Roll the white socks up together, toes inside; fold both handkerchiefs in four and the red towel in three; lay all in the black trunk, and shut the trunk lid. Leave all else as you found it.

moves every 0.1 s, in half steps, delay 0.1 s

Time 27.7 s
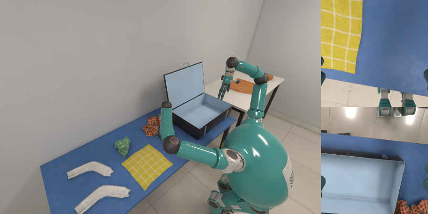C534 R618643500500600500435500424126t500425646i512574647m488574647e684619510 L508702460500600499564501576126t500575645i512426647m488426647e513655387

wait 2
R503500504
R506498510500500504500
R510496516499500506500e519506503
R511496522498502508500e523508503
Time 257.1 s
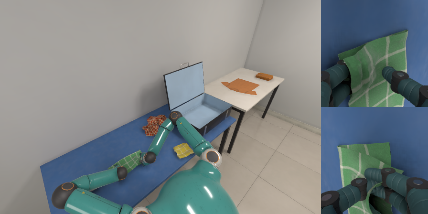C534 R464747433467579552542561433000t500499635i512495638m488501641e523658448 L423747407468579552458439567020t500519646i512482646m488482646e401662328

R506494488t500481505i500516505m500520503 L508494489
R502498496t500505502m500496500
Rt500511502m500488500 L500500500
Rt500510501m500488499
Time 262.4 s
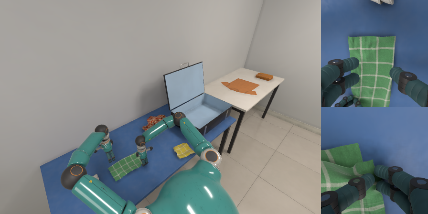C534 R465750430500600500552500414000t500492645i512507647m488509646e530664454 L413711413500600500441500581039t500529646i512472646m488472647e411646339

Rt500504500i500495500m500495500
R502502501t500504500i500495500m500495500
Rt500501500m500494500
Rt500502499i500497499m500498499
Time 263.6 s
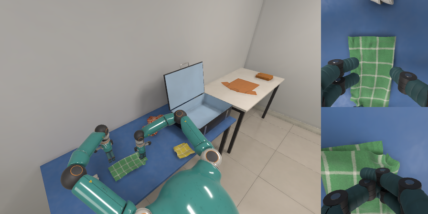C534 R461741437496600505554507416000t500509639i512491641m488494642e531660454 L413711413500600500441500581039t500529646i512472646m488472647e411645339

R480476546524490515500t500485508i500513506m500510505
R482480543522490514500t500485508
R489488526513492509500
Ri500509503
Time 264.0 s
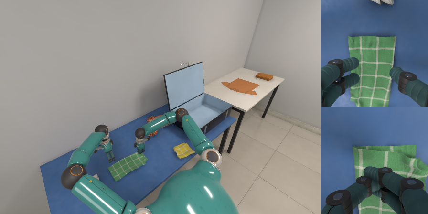C534 R457736447485597520558525423000t500507640i512495644m488497644e534656454 L413711413500600500441500581039t500529646i512472646m488472647e411645339

R499500502i500510503
Rt500487505
Rm500508503
Ri500510504
Rt500487506
Rt500486506
Ri500511505m500509504
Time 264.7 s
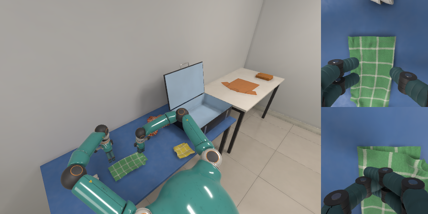C534 R457736447485597520559525423000t500506639i512495643m488497644e534656454 L413711413500600500441500581039t500529646i512472646m488472647e411645339

hold
Rm500510504
Rt500486506i500512505
Rt500486505
Rt500485505m500511504
Ri500513505
Rm500512505
hold
Rt500486506
Rt500485506i500514506
Rt500485505
hold
Ri500514506
Ri500514506m500513506
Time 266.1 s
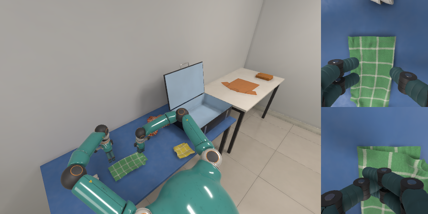C534 R457736447485597520559525423000t500503637i512493642m488494642e534656454 L413711413500600500441500581039t500529646i512472646m488472647e411645339

Rt500487505i500514506
hold
Rt500487504m500513506
R501500498
R509510478491504495500t500483505i500517507m500516507
R525524448480510487500t500475506i500526508m500526508
R533534429473514482500t500468505i500528507m500529507
R534534425472514481500t500467506i500535508m500536508e481518497
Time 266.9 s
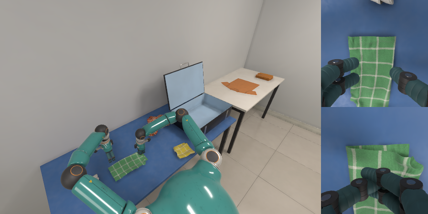C534 R460739440491599511556514418000t500500636i512492640m488492640e533658454 L413711413500600500441500581039t500529646i512472646m488472647e411645339

R523526447479510484500
R511510479
Rt500492501m500512501
R500500500t500500501i500504499m500503499
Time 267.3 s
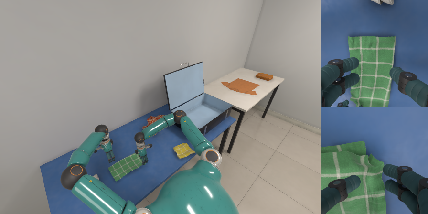C534 R465743431500600500552500414035t500471642i512522648m488524648e531660454 L413711413500600500441500581039t500529646i512472646m488472647e411645339

Rt500502502i500501499m500500499
Rt500503502i500500499m500499499
hold
Rt500502501i500499500m500499500
